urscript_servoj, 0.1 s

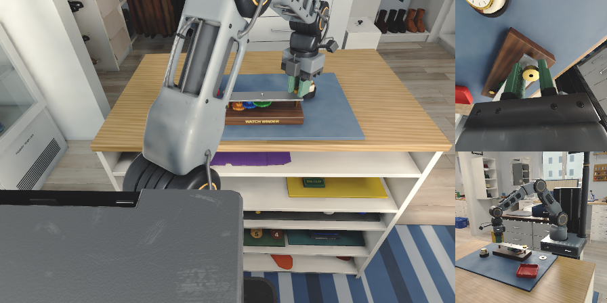R joints 31 29 92 0 60 -166, 480 -255 95, 0 0 -100, -71 -70 0, 24. Torso joints 457. Base. Camera -208 -115 503, 73 7 -68, 5 -100 -5
servoj([0.5446, 0.5062, 1.5970, -0.0021, 1.0394, -2.8924])
rq_move(189)
set_torso([0.457])
set_base([0.000, 0.000, 0.0000])

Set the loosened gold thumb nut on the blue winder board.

servoj([0.5447, 0.5063, 1.5966, -0.0020, 1.0397, -2.9077])
rq_move(218)
set_base([0.000, 0.000, -0.0001])
